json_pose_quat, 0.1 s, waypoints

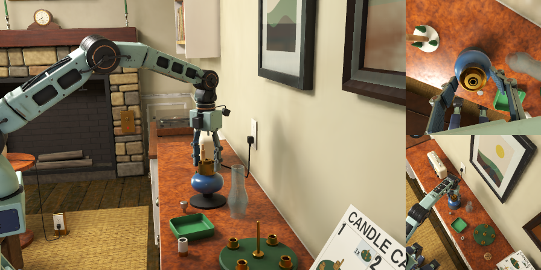R 666 46 142, -1 0 -100, 39 -92 0, 80. Camera 145 -1065 542, 40 88 -24, 91 -42 -3
{"arm": {"position": [0.666, 0.046, 0.142], "rotation": [0.001, 0.980, 0.198, -0.004], "gripper": 0.080}}

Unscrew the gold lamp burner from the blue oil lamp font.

{"arm": {"position": [0.666, 0.046, 0.136]}}
